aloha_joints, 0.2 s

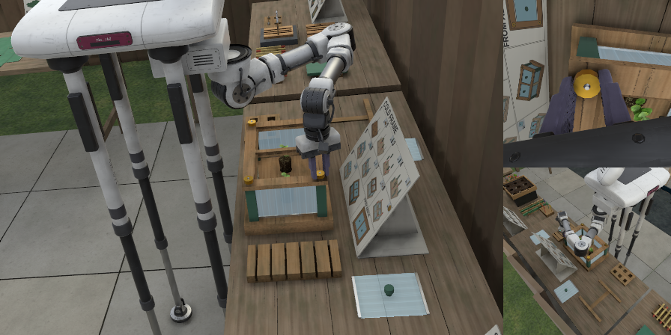R joints -31 98 85 142 82 86 -40, 467 -199 189, 1 -1 -100, -95 -32 0, 25. Torso joints 677. Base. Camera 402 -1415 1058, -8 82 -56, 99 2 -11
[-0.532, 1.702, 1.491, 2.477, 1.438, 1.508, -0.704, 0.23, 0.677, 0.000, 0.000, 0.000]

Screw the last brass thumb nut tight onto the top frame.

[-0.527, 1.679, 1.481, 2.474, 1.441, 1.537, -0.192, 0.00, 0.677, 0.000, 0.000, 0.000]
